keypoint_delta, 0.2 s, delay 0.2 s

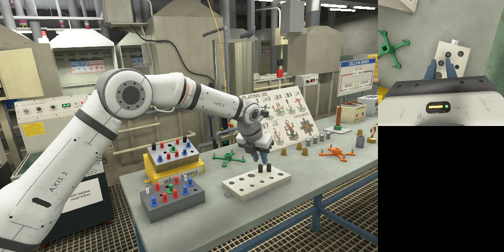R 230 340 707, 32 89 34, 72 1 -70, 23. Base. Camera 415, -2 26 96, 100 9 0

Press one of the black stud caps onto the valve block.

R499519501 B500500500
